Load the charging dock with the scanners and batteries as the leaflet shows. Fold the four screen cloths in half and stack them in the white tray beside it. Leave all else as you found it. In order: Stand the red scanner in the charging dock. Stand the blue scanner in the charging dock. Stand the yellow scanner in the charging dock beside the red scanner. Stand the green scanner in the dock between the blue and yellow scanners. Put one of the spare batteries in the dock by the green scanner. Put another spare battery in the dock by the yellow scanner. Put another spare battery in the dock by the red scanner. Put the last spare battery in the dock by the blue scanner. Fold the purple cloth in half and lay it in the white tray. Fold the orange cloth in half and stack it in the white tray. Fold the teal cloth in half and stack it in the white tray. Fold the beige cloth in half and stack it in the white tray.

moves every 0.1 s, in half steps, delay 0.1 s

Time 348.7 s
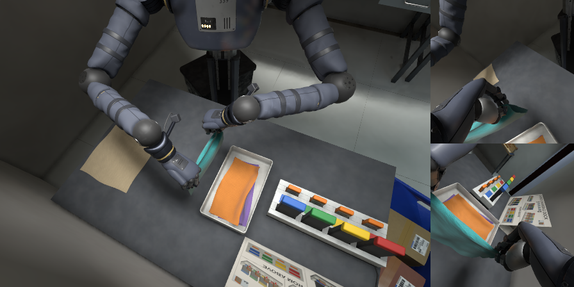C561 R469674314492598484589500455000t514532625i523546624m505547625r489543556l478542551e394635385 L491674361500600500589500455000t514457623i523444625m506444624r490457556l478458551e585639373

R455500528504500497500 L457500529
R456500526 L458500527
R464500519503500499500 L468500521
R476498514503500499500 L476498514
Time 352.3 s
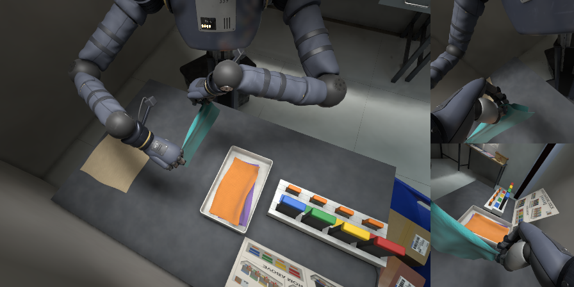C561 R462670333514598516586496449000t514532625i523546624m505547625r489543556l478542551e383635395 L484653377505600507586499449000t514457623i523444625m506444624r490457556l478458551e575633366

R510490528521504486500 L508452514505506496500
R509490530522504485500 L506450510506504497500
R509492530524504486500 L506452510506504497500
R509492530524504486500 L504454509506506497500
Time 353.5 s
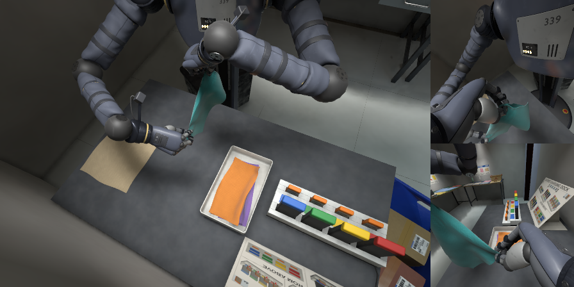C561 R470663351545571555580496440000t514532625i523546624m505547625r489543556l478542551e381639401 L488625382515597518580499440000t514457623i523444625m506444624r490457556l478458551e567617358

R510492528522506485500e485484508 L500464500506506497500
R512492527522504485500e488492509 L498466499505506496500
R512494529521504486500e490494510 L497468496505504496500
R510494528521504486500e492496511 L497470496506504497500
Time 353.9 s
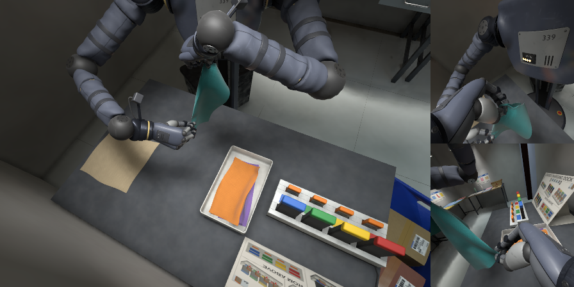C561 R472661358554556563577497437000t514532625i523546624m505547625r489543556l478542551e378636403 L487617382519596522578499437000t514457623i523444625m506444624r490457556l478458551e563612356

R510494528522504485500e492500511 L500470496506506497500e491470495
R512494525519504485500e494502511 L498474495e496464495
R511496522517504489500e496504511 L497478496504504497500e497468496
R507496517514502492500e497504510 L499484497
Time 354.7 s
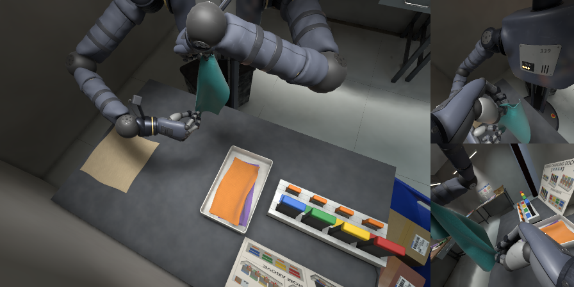C561 R476658366562534570575500434000t514532625i523546624m505547625r489543556l478542551e376636407 L487610380523594526575500433000t514457623i523444625m506443625r490457556l478458551e560604355

hold
hold
hold
hold
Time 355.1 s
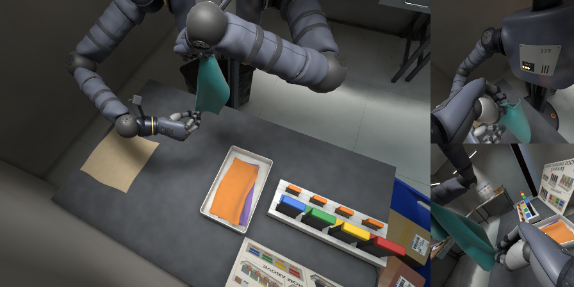C561 R476658366562534570575500434000t514532625i523546624m505547625r489543556l478542551e376636407 L487610380523594526575500434000t514457623i523444625m506443625r490457556l478458551e560604355

hold
hold
hold
hold
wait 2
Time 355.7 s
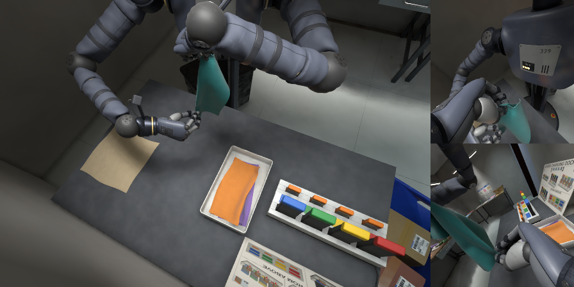C561 R476658366562534570575500434000t514532625i523546624m505547625r489543556l478542551e376636407 L487610380523594526575500434000t514457623i523444625m506443625r490457556l478458551e560604355

hold
hold
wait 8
Rt502510497i501503501m501504500r500500502l501499501
Rt501487501i503527504m502527503r500499504l501498505
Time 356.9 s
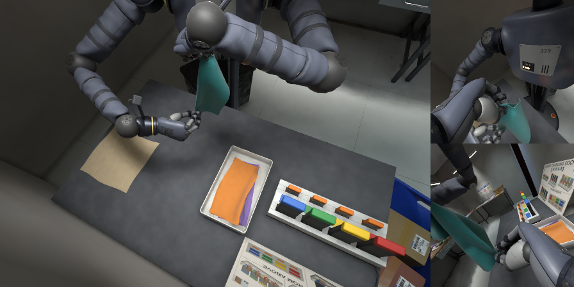C561 R476658366562534570575500434000t514532625i523546624m505547625r489543556l478542551e376636407 L487610380523594526575500434000t514457623i523444625m506443625r490457556l478458551e560604355

Rt501470500i503544502m501545501r501498508
Rt500466500i501540501m500537500r500499505
Ri499526497
Rt500490499i498512497m500509498r500500502l500500502
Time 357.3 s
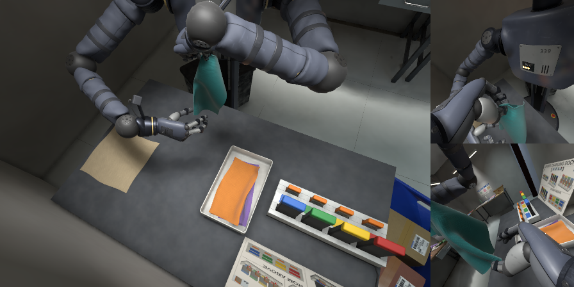C561 R476659366562535570575500434060t515509625i526583628m506585627r490541563l479540556e376636407 L487610380522594526575500434000t514457623i523444625m506443625r490457556l478458551e560604355

hold
Ri499502499r500500502
Rr500500502l500500502
hold
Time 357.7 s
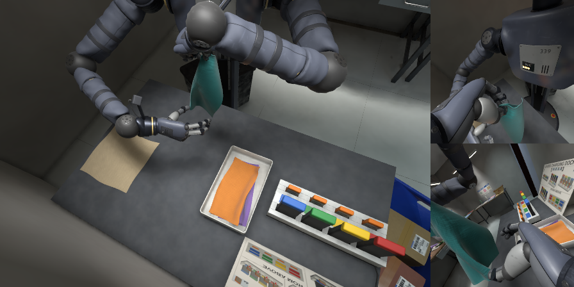C561 R476658366562534570575500434080t515499624i524594625m506594625r490541564l479540558e376636407 L487610380522594526575500434000t514457623i523444625m506443625r490457556l478458551e560604355

R496500498501502498500r500499501
R493500496501504498500l501499501
R489500494500506500500
R486500492500506500500
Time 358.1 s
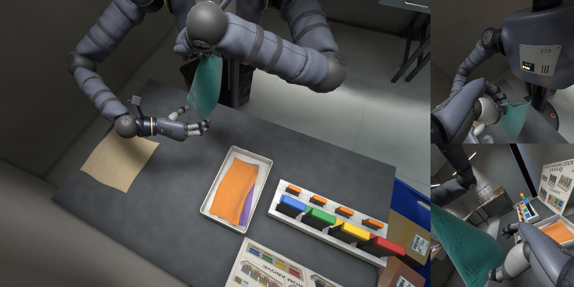C561 R475658365563534570574500433080t515499624i524594625m506594625r490540566l479540560e375636408 L487610380522594526575500434000t514457623i523444625m506443625r490457556l478458551e560604355

R487500491501506498500
R487500491503506499500
R487500491503506499500
R486500492501506498500
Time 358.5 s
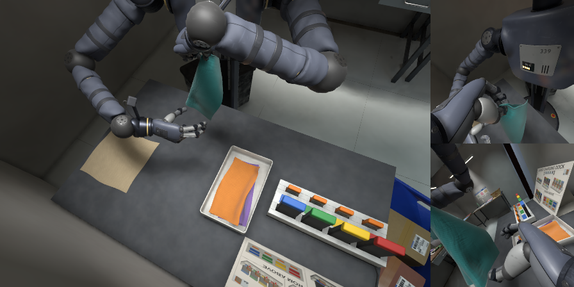C561 R472658363567533567571500429080t515499624i524594625m506594625r490540566l479539560e374636409 L487610380522594526575500434000t514457623i523444625m506443625r490457556l478458551e560604355

R486500492501506498500
R486500492501506498500
R489500492501506498500
R492500493
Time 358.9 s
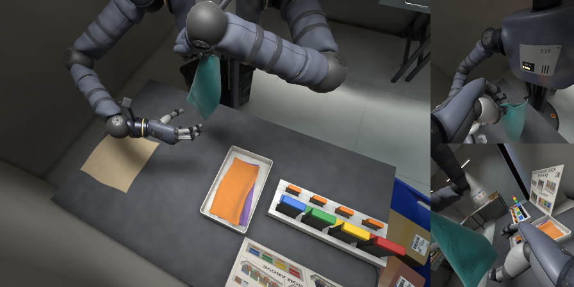C561 R469658361570532564568500426080t515499624i524594625m506594625r490540566l479539560e373635411 L487610380522594526575500434000t514457623i523444625m506443625r490457556l478458551e560604355

hold
hold
hold
hold
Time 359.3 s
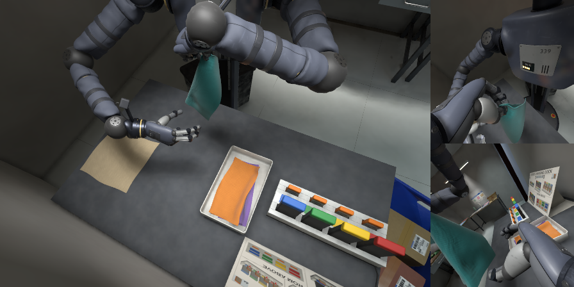C561 R468658360571531563566500425080t515499624i524594625m506594625r490540566l479539560e372635412 L487610380522594526575500434000t514457623i523444625m506443625r490457556l478458551e560604355

hold
hold
hold
hold
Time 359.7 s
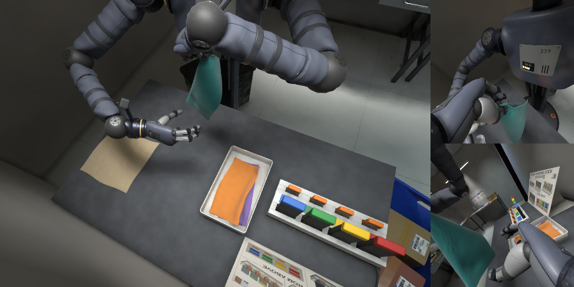C561 R468658360571531563566500425080t515499624i524594625m506594625r490540566l479539560e372635412 L487610380522594526575500434000t514457623i523444625m506443625r490457556l478458551e560604355

hold
hold
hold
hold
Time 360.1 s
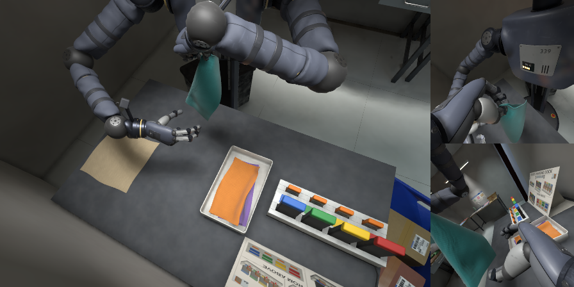C561 R468658360571531563566500425080t515499624i524594625m506594625r490540566l479539560e372635412 L487610380522594526575500434000t514457623i523444625m506443625r490457556l478458551e560604355

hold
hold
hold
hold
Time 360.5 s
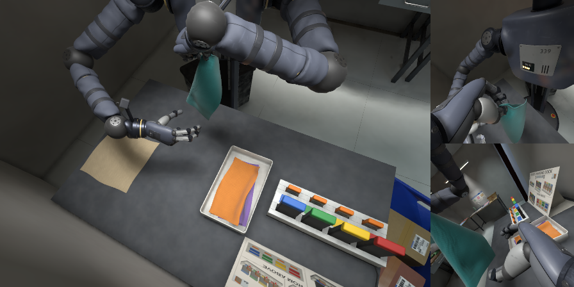C561 R468658360571531563566500425080t515499624i524594625m506594625r490540566l479539560e372635412 L487610380522594526575500434000t514457623i523444625m506443625r490457556l478458551e560604355

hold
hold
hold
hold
R496512500504506497500 L500490500500496500500
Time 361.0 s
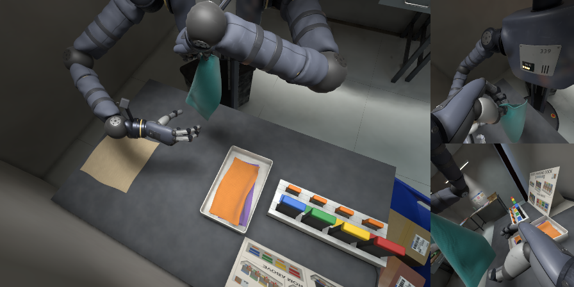C561 R468658360571531563566500425080t515499624i524594625m506594625r490540566l479539560e372635412 L487610380522594526575500434000t514457623i523444625m506443625r490457556l478458551e560604355

R489526499506510494500 L500482500500492500500
R484536500505514491500 L502478501500488500500
R483540502506516489500 L502482501500488500500
R484542505508516489500 L502486501500486500500
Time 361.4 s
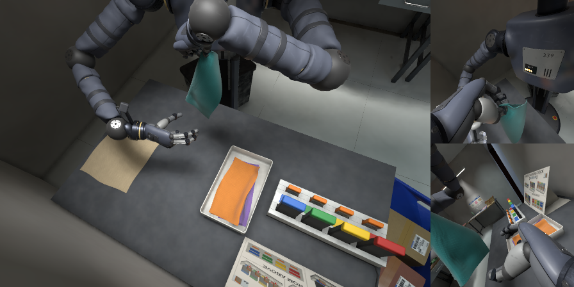C561 R466664360577526558560499420080t515499624i524594625m506594625r490540566l479539560e372637415 L487606380521594527579500439000t514457623i523444625m506443625r490457556l478458551e561602355

R485540506508516489500 L500488500500486500500
R485538506508518489500 L500490500500486500500
R486536508508518489500 L502490501500486500500
R488532514507516488500 L502492501500486500500
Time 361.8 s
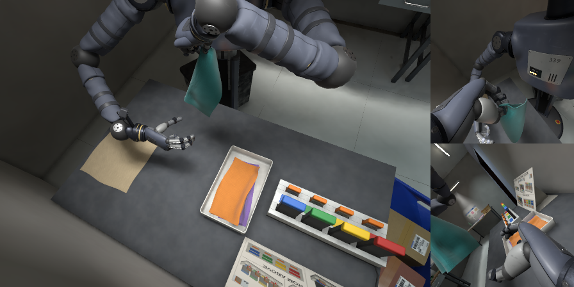C561 R463672361586515549550500413080t515499624i524594625m506594625r490540566l479539560e372641422 L487604380518594529585500447000t514457623i523444625m506443625r490457556l478458551e563601355

R489532517505516487500 L500494500500486500500
R490530518505518487500 L501494498500486500500
R491528520504518489500 L503494499500486500500
R494526524504518489500 L502494501500486500500
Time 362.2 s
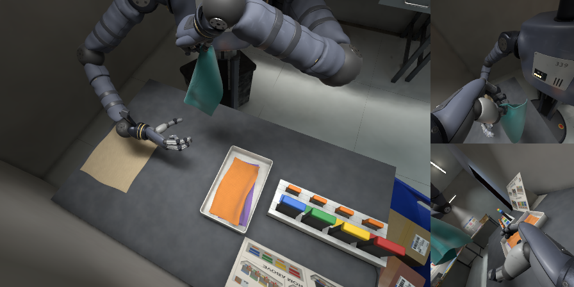C561 R461678364592505538538499408080t515499624i524594625m506594625r490540566l479539560e373646430 L487602380515594531590500456000t514457623i523444625m506443625r490457556l478458551e566600356

R496526525505518487500 L502494501500486500500
R497522526505516487500 L500494500500486500500
R498520524505516487500 L500494500500486500500
R501518523504518489500 L502494501500486500500
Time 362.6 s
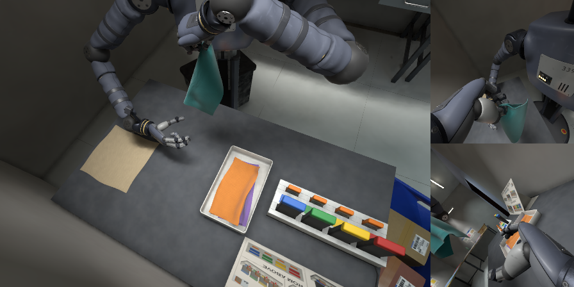C561 R460683369596496526526499404080t515499624i524594625m506594625r490540566l479539560e374650439 L487601380512594532594500466000t514457623i523444625m506443625r490457556l478458551e569599356

R503518524502518488500 L502496501500486500500e516490504
R504516525502518488500 L502496501500486500500
R506516526502518488500 L502496501500486500500
R508514527502518488500 L501496498500486500500
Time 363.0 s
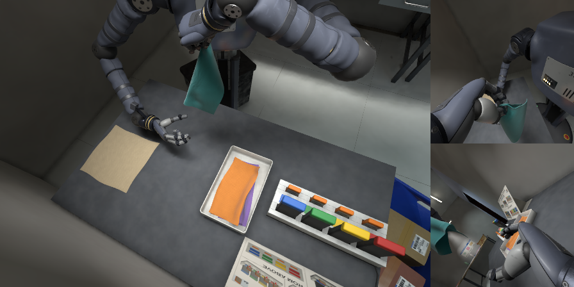C561 R461686373598486513513500401080t515499624i524594625m506594625r490540566l479539560e378654448 L487600380509594533597500475000t514457623i523444625m506443625r490457556l478458551e572597357

R508512527502516488500 L501496498500488500500
R508508523501514489500 L500498500500490500500
R505504516499510493500 L502498501500492500500
R502502508
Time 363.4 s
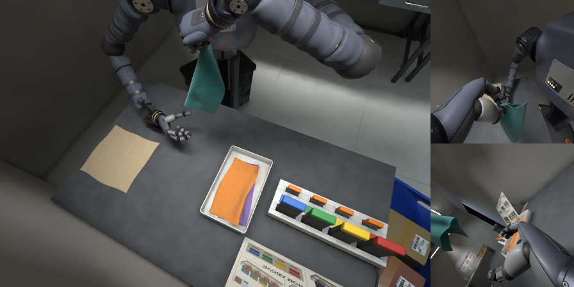C561 R462688378598478502502500400080t515499624i524594625m506594625r490540566l479539560e383657458 L487600380506594534599500484000t514457623i523444625m506443625r490457556l478458551e575596358

L500500500
hold
hold
hold
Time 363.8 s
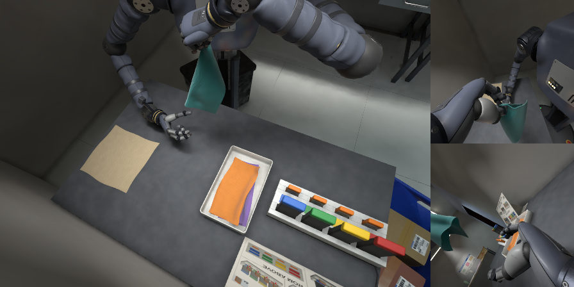C561 R462688378597478501501500400080t515499624i524594625m506594625r490540566l479539560e384658459 L487600380505594534599500485000t514457623i523445625m506443625r490457556l478458551e576596358

hold
hold
hold
hold
hold
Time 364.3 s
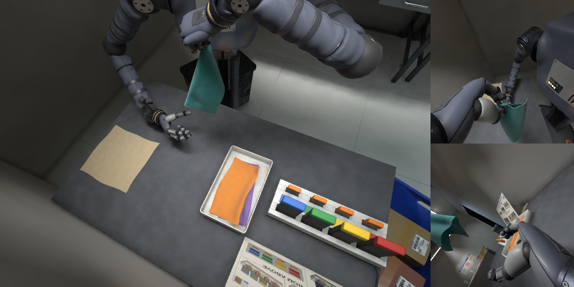C561 R462688378597478501501500400080t515499624i524594625m506594625r490540566l479539560e384658459 L487600380505594534599500485000t514457623i523445625m506443625r490457556l478458551e576596358

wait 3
R494494499503500504500t500496500i500504500m500504500 L500506500
R485488499504498509500t500494500i500506500m500506500 L500512500
R477482497506496515500 L500518500
R475480496507496517500 L500522500
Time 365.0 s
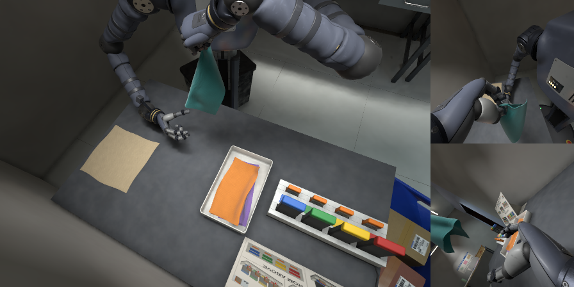C561 R460687378598482501502502400090t515494624i524599625m506599625r490540566l479539560e382656459 L487601380505594534599500485000t514457623i523445625m506443625r490457556l478458551e576597358

R477478497508496518500 L500524500
R481476497508496518500 L500522500
R489474496508496518500 L502522501
R494474494507496520500 L502524501
